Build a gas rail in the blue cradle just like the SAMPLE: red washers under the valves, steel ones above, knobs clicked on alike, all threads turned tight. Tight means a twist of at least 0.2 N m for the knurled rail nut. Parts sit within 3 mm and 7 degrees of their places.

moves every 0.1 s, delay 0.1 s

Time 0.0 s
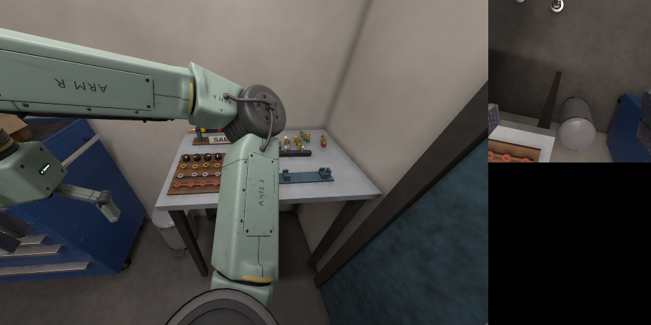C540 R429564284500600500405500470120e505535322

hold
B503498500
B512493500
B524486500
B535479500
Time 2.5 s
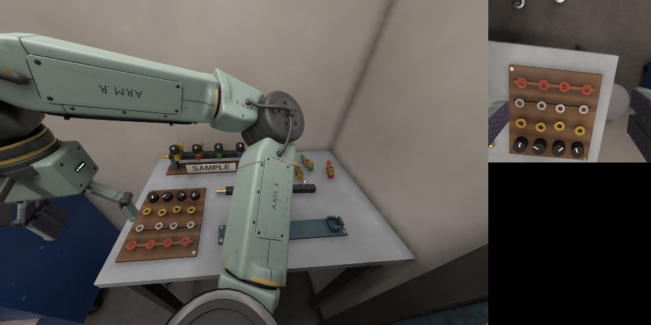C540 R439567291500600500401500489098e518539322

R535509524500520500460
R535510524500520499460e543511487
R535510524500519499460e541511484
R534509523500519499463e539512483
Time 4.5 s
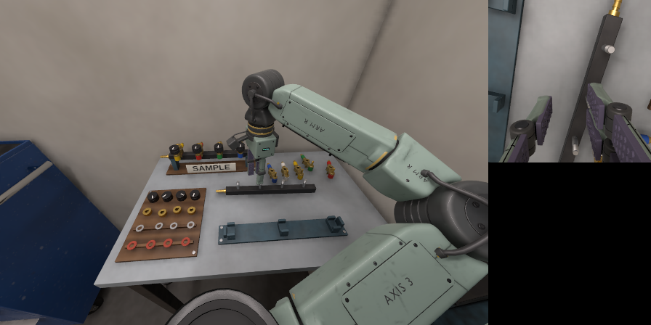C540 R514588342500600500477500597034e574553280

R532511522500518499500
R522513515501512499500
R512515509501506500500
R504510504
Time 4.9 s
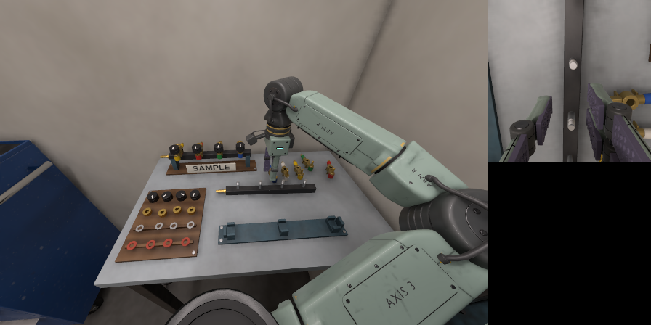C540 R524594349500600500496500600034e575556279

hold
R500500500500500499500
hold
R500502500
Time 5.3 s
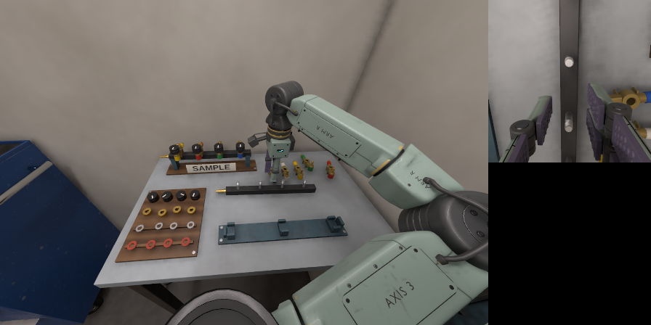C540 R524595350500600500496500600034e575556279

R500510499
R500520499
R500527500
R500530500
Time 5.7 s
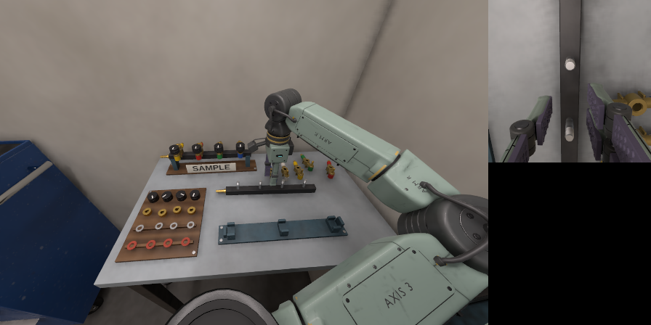C540 R524603350500600500496500600034e577560278

R500525499
R500518500
R500510500
hold
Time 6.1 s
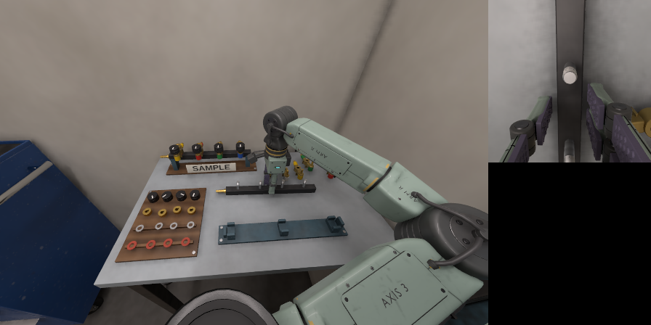C540 R524611349500600500496500600034e578564278

hold
R500499500500500500482
R500500500
hold
hold
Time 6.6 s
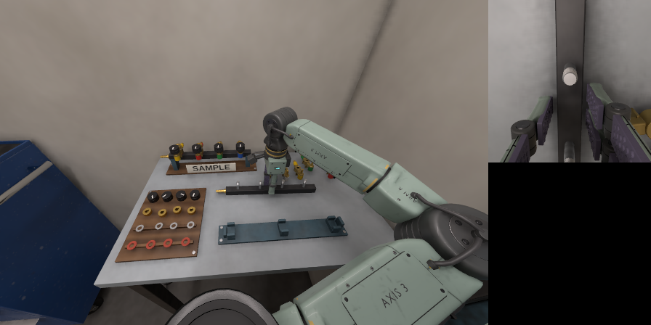C540 R524611349500600500496500600026e578564278

hold
hold
hold
hold
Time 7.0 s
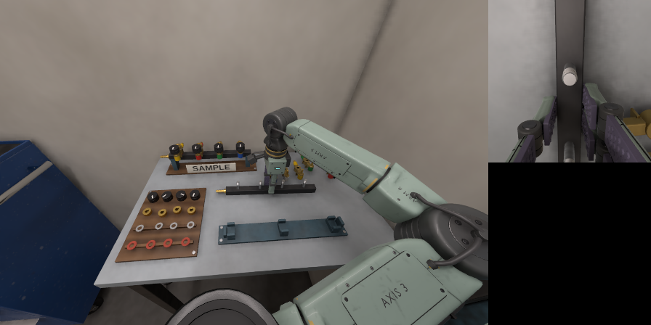C540 R524611349500600500496500600024e578564278

hold
hold
R500491500
R500481499
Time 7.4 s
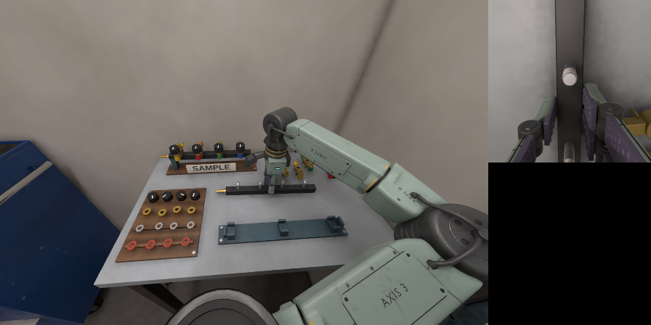C540 R524610349500600499496501600024e577563278

R501472493
R502470484
R503478471e504478471
R503490459500499500500e506477458
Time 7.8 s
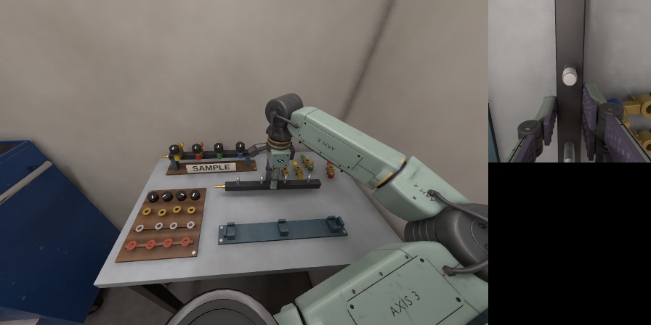C540 R525600343500600500496500600024e578557272

R504496451e508488453
R504498450500499500500e508501455
R504499451499499500500e507505456
R504499456499499500500
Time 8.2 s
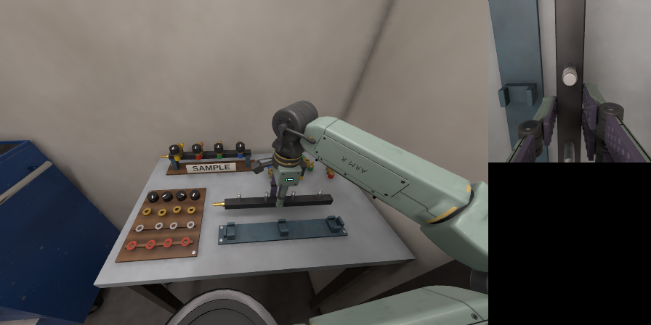C540 R527599322501600501494499600024e581555252

R503500465499499500500
R502500477
R501500489
hold
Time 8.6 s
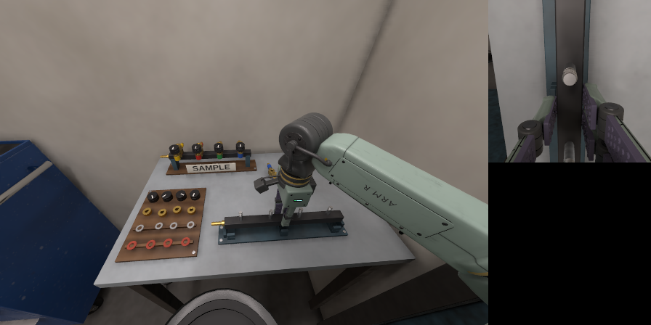C540 R528599311501600500493500600024e582557242

hold
hold
R501500500
R501502501500499500500
R500505500
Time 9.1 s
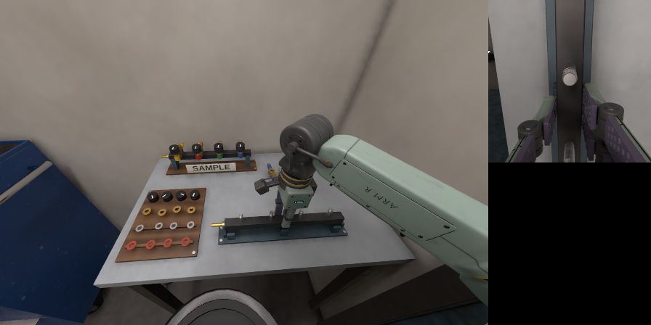C540 R528600311501600500493500600024e582557242

R500508500
R502508500
R504506500
R503506500
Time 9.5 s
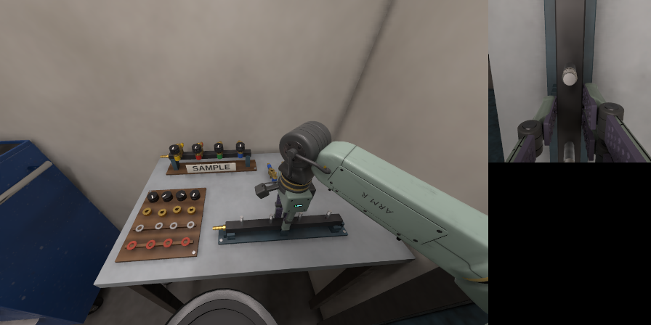C540 R528604311501600500492500600024e583560242

R502506500
R501504501
R500501500
R500500500500500500500
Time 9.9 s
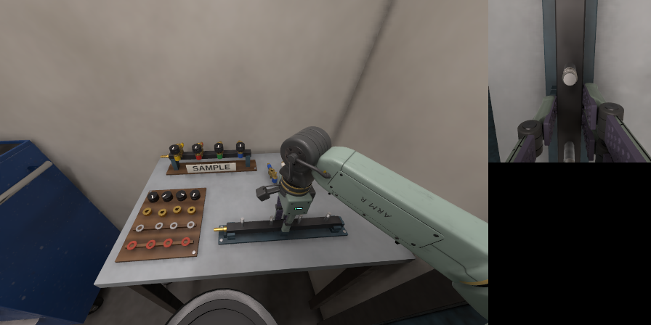C540 R529605311500600500493500600024e583561241

hold
hold
R500501500500500500512
hold
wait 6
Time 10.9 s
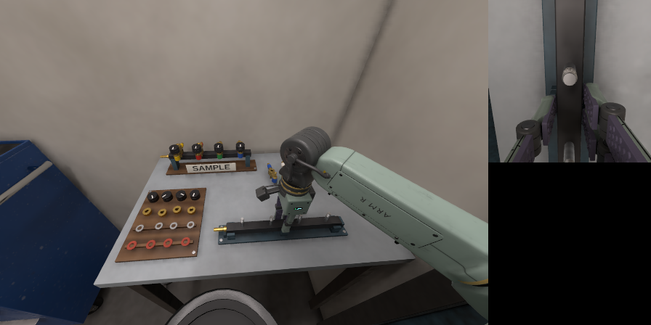C540 R529606311500600500493500600033e583561242

hold
hold
R500495500
R500485500
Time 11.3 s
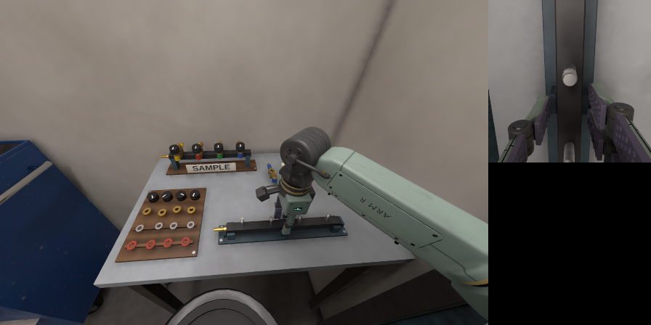C540 R529605311500600500493500600036e583561242

R498476500
R493469499
R482473497500500500497
R467484496e492475516
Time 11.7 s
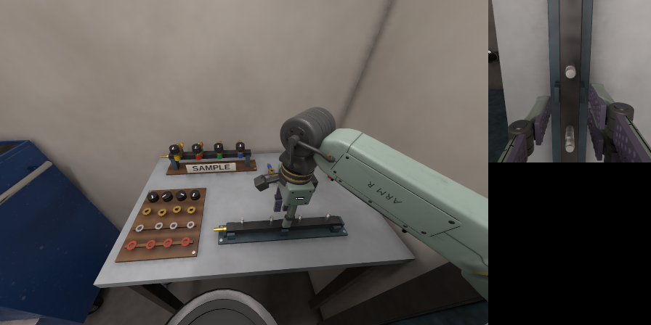C540 R525593311500600500493500600036e581554244

R455494494
R450499493
R448501492e491489542
R446502492e488491550
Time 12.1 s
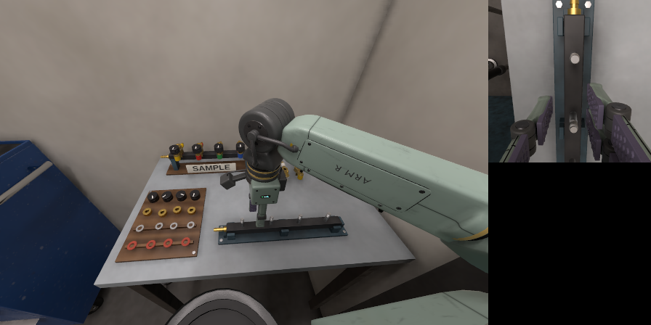C540 R504592308501600500493500600033e577545257

R446504493e484494556
R446508492e480498561
R447512492e475507568
R449515493e469507565
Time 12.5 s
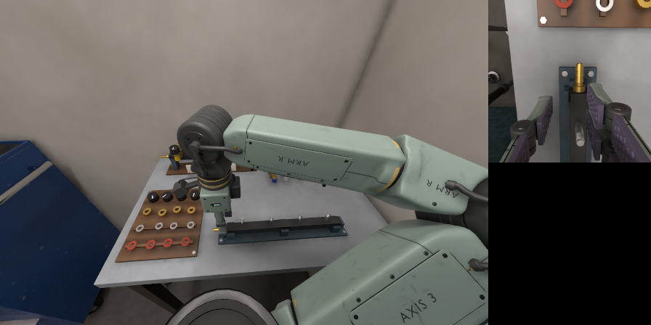C540 R482595304501600500493500600033e568543283

R449517493e463508563
R453517493e460512558
R463518494e466515546
R479518497e481511525
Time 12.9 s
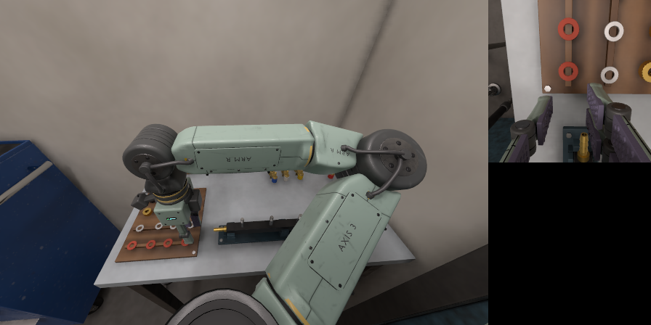C540 R462602301501600500493500600033e552547307

R491514499
R498507500
R500502500
hold
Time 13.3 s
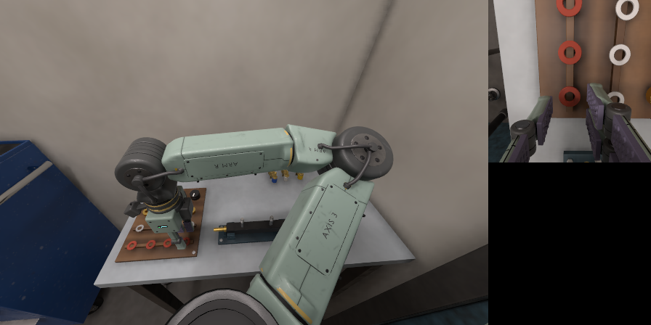C540 R460606301500600500493500600033e550549309

hold
R500506500
R499511500
R499513500
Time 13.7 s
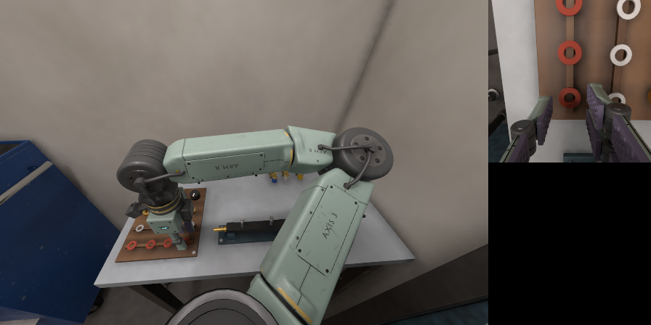C540 R460609301500600500493500600033e550549310

R499511500
R500506500
hold
hold
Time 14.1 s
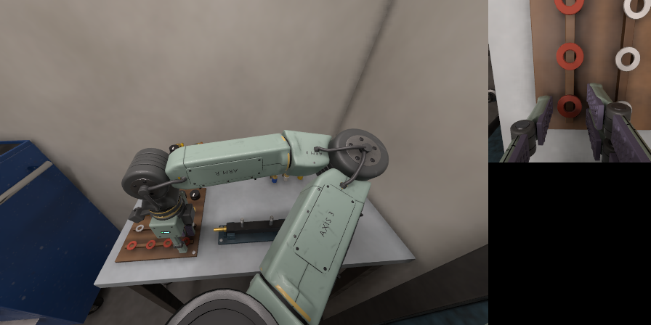C540 R460611301500600500493500600033e550550311

R500500500500500501488
hold
hold
hold
hold
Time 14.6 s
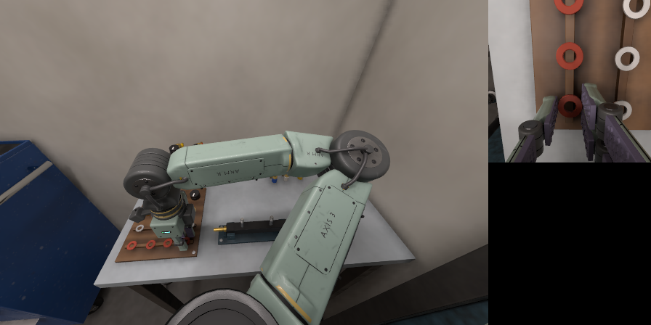C540 R460611301499600500493500600023e550551310

hold
R501491500
R504481501
R515476503
R527475505
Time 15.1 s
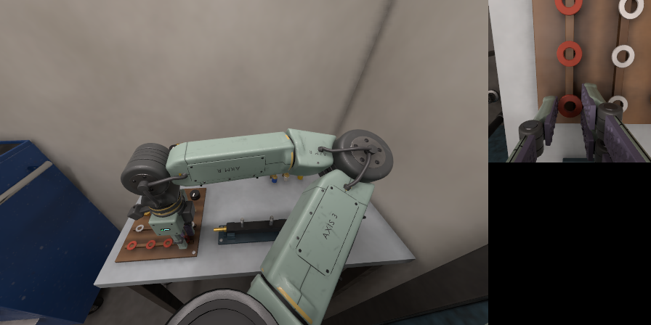C540 R461606302499600500493500600023e553550307

R538476508
R545479510
R548481510500501499500e535509457
R547483509e530499451
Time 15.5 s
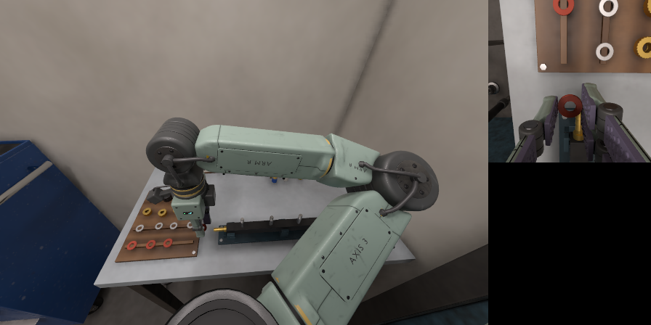C540 R478596305498600500493500600023e568555292

R545487509e525494448
R539492508e518489450
R527500505e511490462
R515506503e506496479
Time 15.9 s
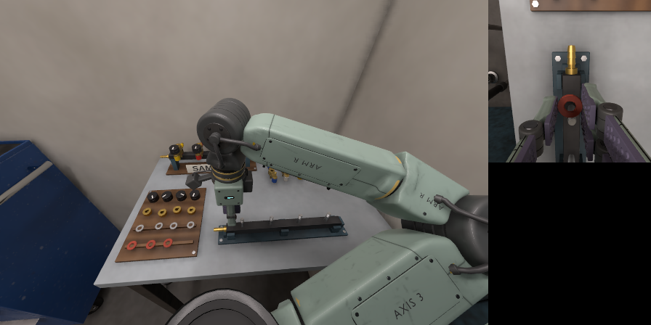C540 R496592309499600500494500600023e577553272

R506506502e502500493
Re501500498
hold
R500500500
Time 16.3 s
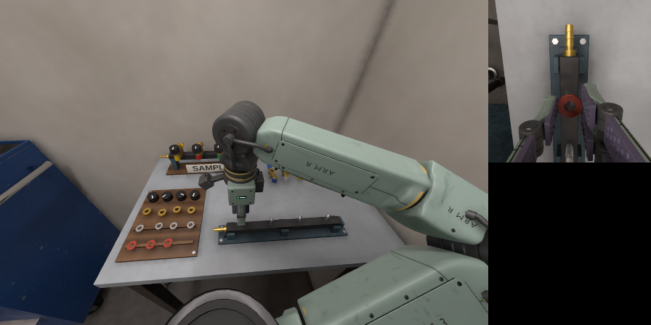C540 R498593309500600500493500600023e577552270

R500501500
R501504500
R502508500
R502513499
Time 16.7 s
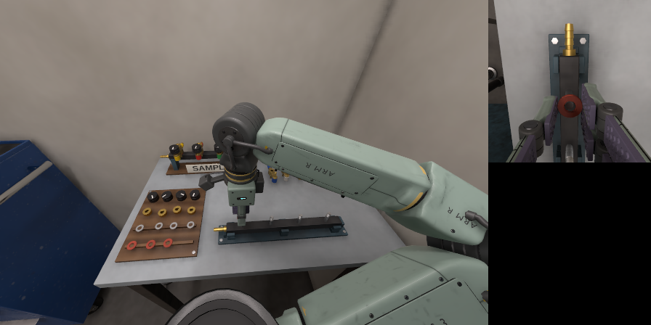C540 R499595309500600500493500600023e578554269

R501517499
R500519500
R500517500
R500511500
